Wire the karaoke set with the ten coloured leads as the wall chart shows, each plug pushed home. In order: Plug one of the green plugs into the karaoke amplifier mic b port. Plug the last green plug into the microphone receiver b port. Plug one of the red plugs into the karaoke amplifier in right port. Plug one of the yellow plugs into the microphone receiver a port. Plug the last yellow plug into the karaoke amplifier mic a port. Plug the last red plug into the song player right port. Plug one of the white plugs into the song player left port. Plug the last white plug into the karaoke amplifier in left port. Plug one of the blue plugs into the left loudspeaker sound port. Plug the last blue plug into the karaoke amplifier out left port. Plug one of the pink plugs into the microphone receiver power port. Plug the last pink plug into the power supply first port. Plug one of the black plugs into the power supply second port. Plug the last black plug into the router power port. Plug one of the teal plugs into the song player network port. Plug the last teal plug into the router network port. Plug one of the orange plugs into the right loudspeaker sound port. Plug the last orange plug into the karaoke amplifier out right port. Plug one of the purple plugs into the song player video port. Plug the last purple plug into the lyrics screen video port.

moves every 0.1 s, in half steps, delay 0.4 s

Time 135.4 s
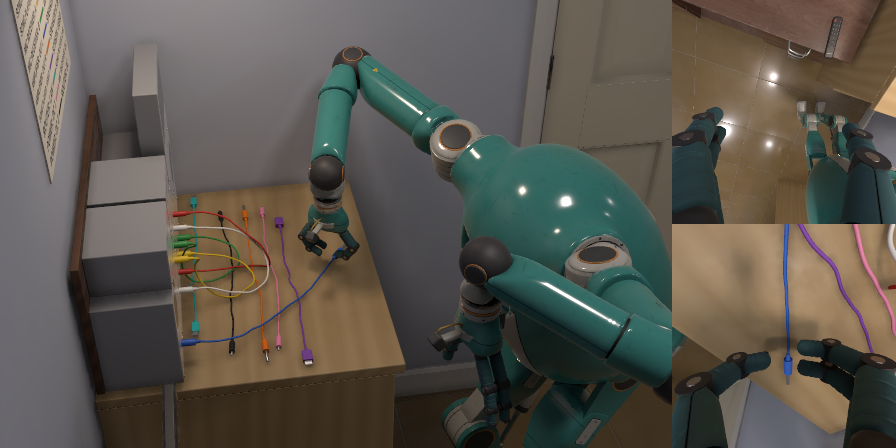C535 R496814666502599516410494543025t500478629i512521631m488521630e508733725 L551761513500600500460500592126t500575645i512426647m488426647e617725483

hold
hold
hold
hold
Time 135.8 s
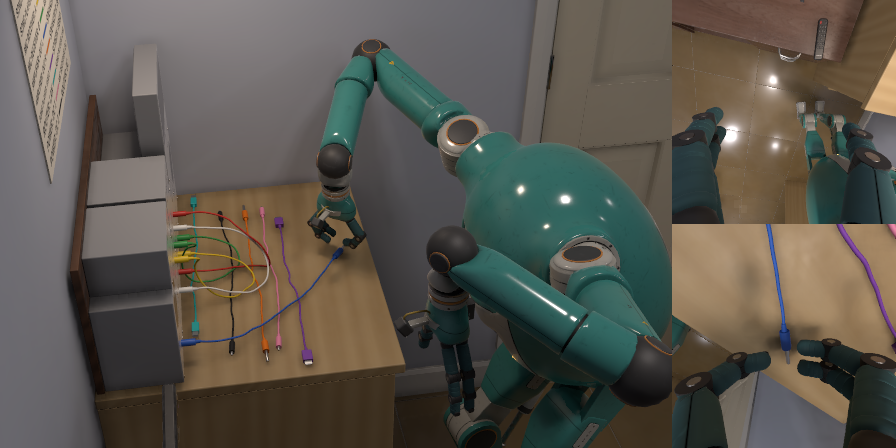C535 R500814676503599516414494550025t500478629i512521631m488521630e518733735 L542761519501600500468500595126t500575645i512426647m488426647e603725482

R499516502500496500500
R496532503500492500500
R496544503501492498500
R499546502500494500500t500505500i500496500m500496500
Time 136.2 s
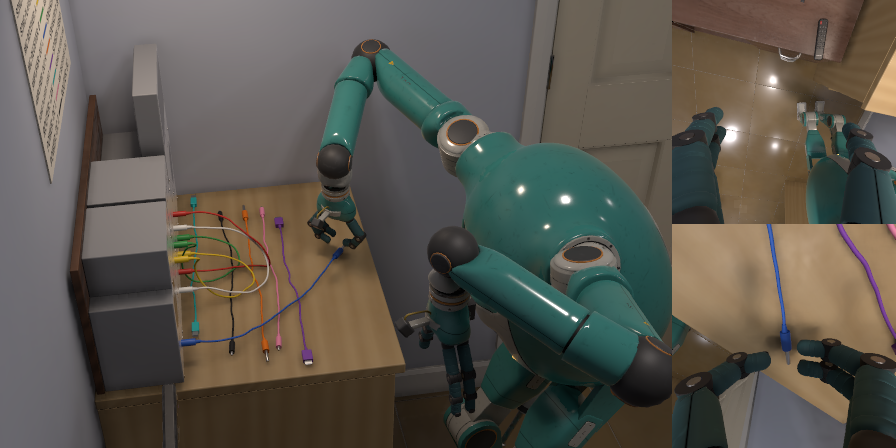C535 R500814676503599516414494550025t500478629i512521631m488521630e518733735 L542761519500600500468500595126t500575645i512426647m488426647e603725482

R500538500500496500500t500506500i500495500m500495500
R501528503i500495500
R500514500t500503500i500495500m500495500
Rm500495500
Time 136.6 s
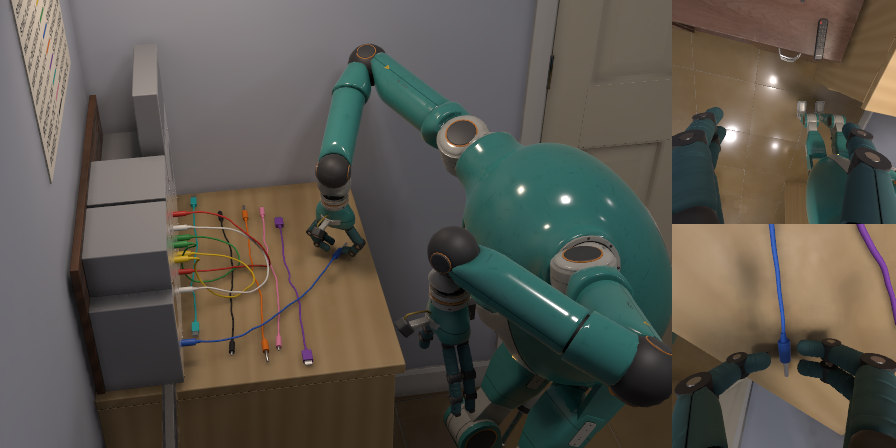C535 R500821676503599516411495546025t500478629i512520631m488521630e516735734 L542761519500600500468500595126t500575645i512426647m488426647e604725482

Rt500501501i500496501m500495500
Rt500502501m500495500
Rt500497502i500497502m500501500
Ri500497502
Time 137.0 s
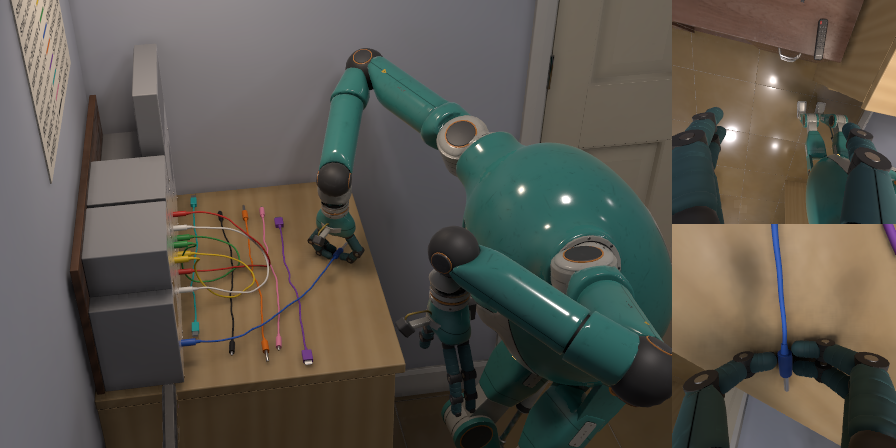C535 R500825676502599516411495545013t500485628i512515629m488515630e515738733 L542761519500600500468500595126t500575645i512426647m488426647e604725482

Rt500499501i500502501m500499499
Rt500509496i500496498m500491496
Rt500517490i500489494m500484491
Rt500522485i500483490m500480487
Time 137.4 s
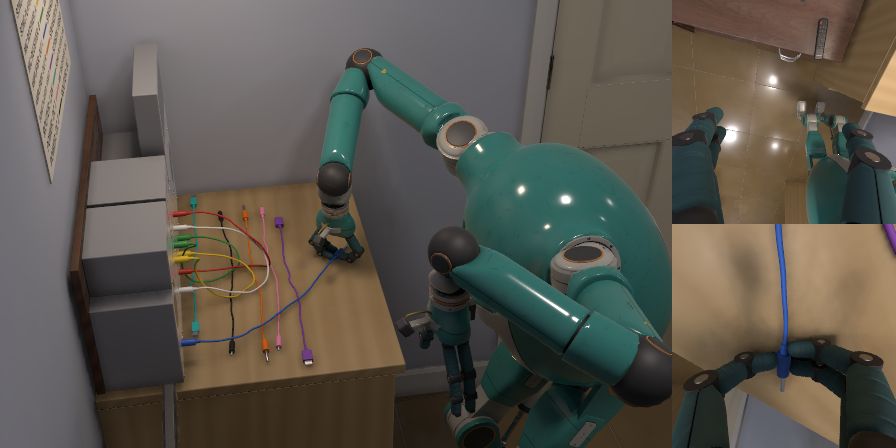C535 R499825676502599516411495545010t500485628i512511629m488513631e515738733 L542761519500600500468500595126t500575645i512426647m488426647e603725482

R502502501i500483491
R502486501m500480488
R499466497500496500500
R492446480498484499500t500518488i500485492m500482490
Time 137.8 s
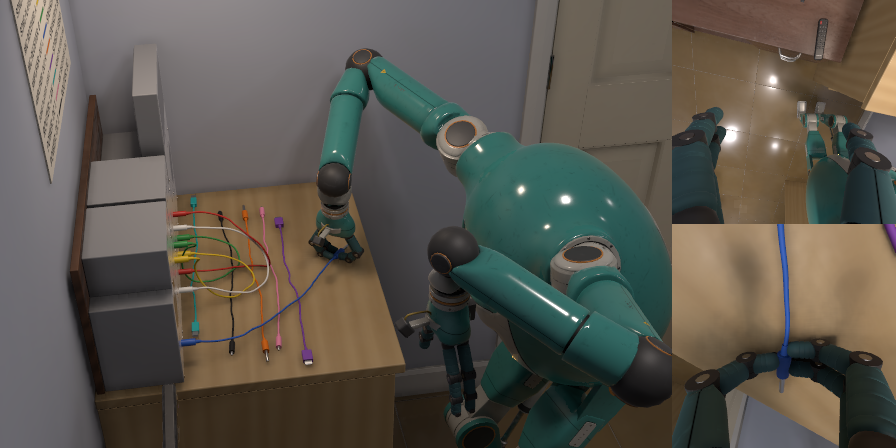C535 R499826676502599516411495545006t500487627i512510628m488511630e515738733 L542761519500600500468500595126t500575645i512426647m488426647e603725482

R488432459499470497500t500516490i500487493m500484491
R481428438498456495500i500487493m500484491
R473432422499448493500m500484491
R470444416499444493500e437502435
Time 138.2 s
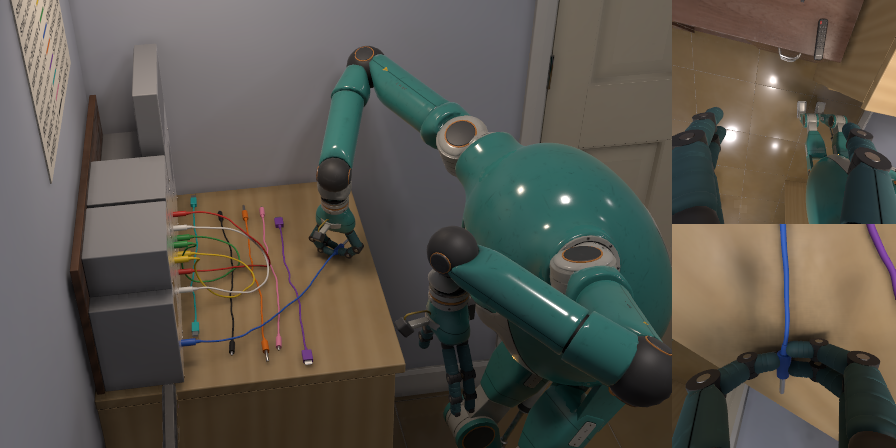C535 R499821676502599516410495543005t500488628i512510629m488511630e516736734 L542761519500600500468500595126t500575645i512426647m488426647e603725482

R468454415498444495500e439500427
R465464416500444496500e443500424
R464472418501444494500
R464480418501444494500
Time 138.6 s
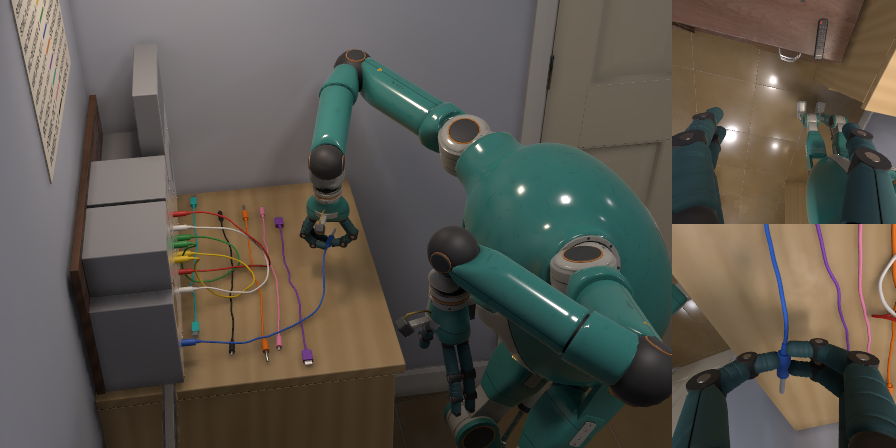C535 R494806662501599515400499510005t500488628i512510629m488511631e508735727 L542761519500600500468500595126t500575645i512426647m488426647e603725482

R462484419501444494500
R457490423503444495500
R453496426502444496500
R450504428502444496500
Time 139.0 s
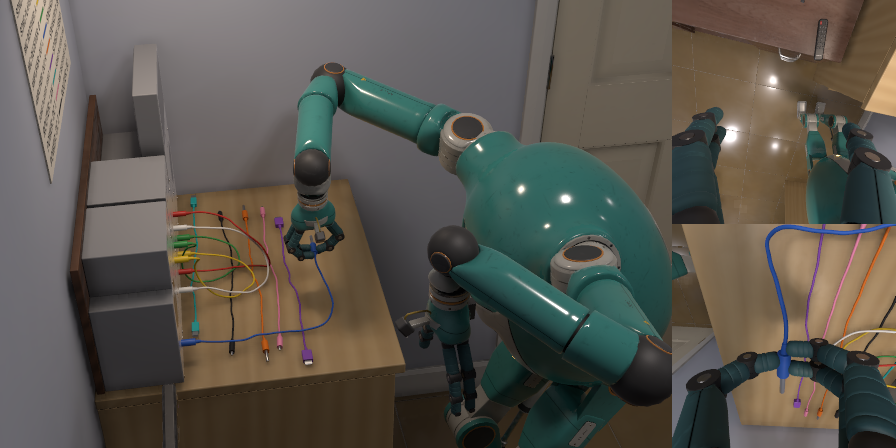C535 R487798643499599516406504468005t500488628i512510630m488511631e496736711 L542761519500600500468500595126t500575645i512426647m488426647e604725482

R444510430504442497500t500517489i500486492m500483490
R438518438505444498500t500519486i500484490m500481488
R431524446505444498500t500521485i500482489m500479487
R427534459505444498500t500522483i500481488m500478486e493514444
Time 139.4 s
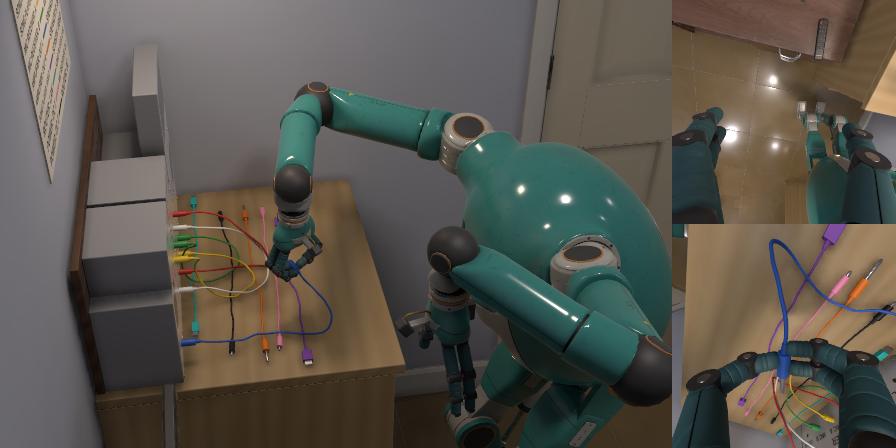C535 R477797627497599516427509432005t500488628i512510630m488511631e488738693 L542761519500600500468500595126t500575645i512426647m488426647e604725482

R419542473505442498500
R415548498506442501500
R415550520506444501500
R424546537504452500500
